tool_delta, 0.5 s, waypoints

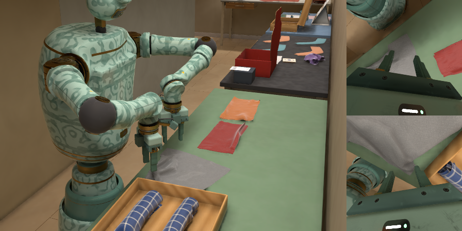R -82 647 1164, 0 100 1, 44 0 -90, 55. L -5 648 1360, 0 100 0, 93 0 37, 53. Base. Camera 1512, 0 38 93, 100 0 0

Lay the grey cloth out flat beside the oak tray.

R525533435500500472500 L455545432500501557503 B500500500
